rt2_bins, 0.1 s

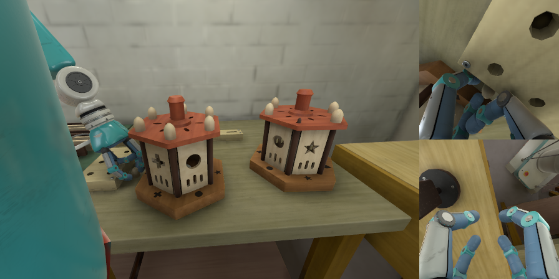R 421 -285 234, -1 -1 -100, 5 100 -1, 39, tips 0 -26 123, 26 0 123, 0 26 123, -26 0 123. L 213 456 18, 25 -32 -91, -69 61 -40, 0, tips 0 -23 85, 23 0 123, 0 -20 123, -24 0 123. Base. Head 52 24. Camera 155 72 255, 56 72 -42, 78 -62 -2

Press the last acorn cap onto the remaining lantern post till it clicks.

0 128 128 128 128 128 128 176 128 128 128 128 128 128 128 128 128 128 128 128 128 128 128 128 128 128 255 128 128 128 128 128 128 128 128 128 128 128 128 128 128 128 128 128
